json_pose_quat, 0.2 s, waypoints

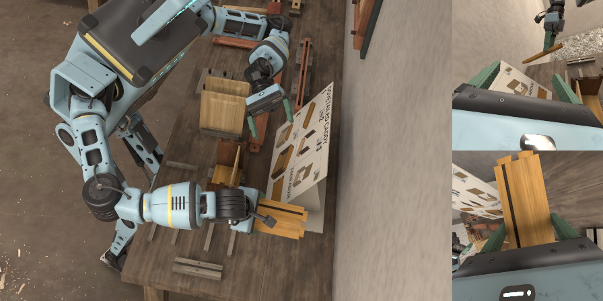R 617 -234 193, 13 63 -77, 25 -77 -58, 89. L 533 1 290, 63 -75 -19, -68 -42 -60, 106. Base. Camera 922 -1119 1391, -30 63 -72, 87 49 7
{"right": {"position": [0.617, -0.234, 0.193], "rotation": [0.323, -0.935, -0.100, -0.102], "gripper": 0.089}, "left": {"position": [0.533, 0.001, 0.290], "rotation": [0.066, 0.556, -0.537, 0.631], "gripper": 0.106}, "base": [0.000, 0.000, 0.000]}

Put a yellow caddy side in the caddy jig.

{"right": {"position": [0.603, -0.214, 0.226], "rotation": [0.372, -0.925, -0.057, -0.050], "gripper": 0.079}, "left": {"position": [0.561, 0.011, 0.306], "rotation": [0.037, 0.529, -0.524, 0.666]}}
